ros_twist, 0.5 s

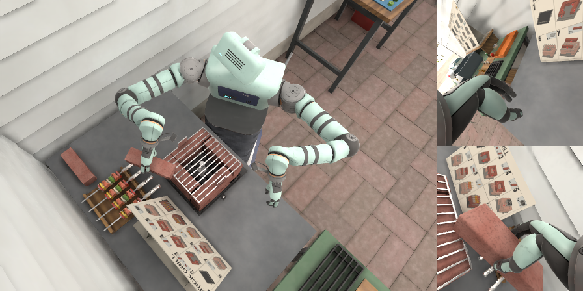R 570 -245 232, -12 -6 -99, 99 -8 -11, 51, tips 13 8 105, 20 71 106, 5 71 105. L 560 235 219, -2 -6 -100, -88 -48 5, 24, tips 12 -21 105, 20 -57 105, 5 -58 105. Base. Camera 905 70 1295, -42 -7 -91, -28 96 6

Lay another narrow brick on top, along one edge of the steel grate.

right_twist: {linear: {x: -0.008, y: 0.214, z: -0.045}, angular: {x: 0.04, y: -0.21, z: -0.73}}
right_gripper: {position: 0.036}
right_thumb: {thumb_x: 0.000, thumb_y: 0.000, thumb_z: 0.000}
right_index: {index_x: 0.000, index_y: 0.000, index_z: 0.000}
right_middle: {middle_x: 0.000, middle_y: 0.000, middle_z: 0.000}
left_twist: {linear: {x: 0.000, y: 0.000, z: 0.000}, angular: {x: 0.00, y: 0.00, z: 0.00}}
left_gripper: {position: 0.024}
left_thumb: {thumb_x: 0.000, thumb_y: 0.000, thumb_z: 0.000}
left_index: {index_x: 0.000, index_y: 0.000, index_z: 0.000}
left_middle: {middle_x: 0.000, middle_y: 0.000, middle_z: 0.000}
cmd_vel: {linear: {x: 0.000, y: 0.000}, angular: {z: 0.000}}
